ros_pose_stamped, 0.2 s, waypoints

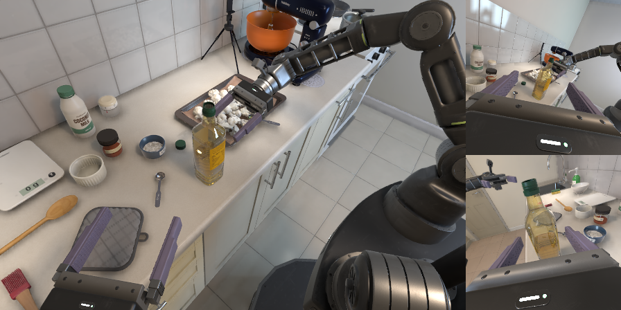R 552 90 173, -2 94 -34, 100 2 1, 96. L 399 418 263, 59 -80 -7, -80 -59 10, 110. Camera 170 466 653, 45 -50 -74, -69 -72 7
right_pose: {position: {x: 0.5523, y: 0.0897, z: 0.1726}, orientation: {x: -0.572, y: -0.585, z: -0.404, w: 0.409}}
right_gripper: {position: 0.0960}
left_pose: {position: {x: 0.3993, y: 0.4175, z: 0.2628}, orientation: {x: 0.668, y: -0.297, z: 0.592, w: 0.338}}
left_gripper: {position: 0.1100}

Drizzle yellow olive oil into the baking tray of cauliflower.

right_pose: {position: {x: 0.5514, y: 0.1198, z: 0.1617}, orientation: {x: -0.572, y: -0.584, z: -0.405, w: 0.408}}
left_pose: {position: {x: 0.3993, y: 0.4175, z: 0.2628}, orientation: {x: 0.668, y: -0.298, z: 0.592, w: 0.338}}
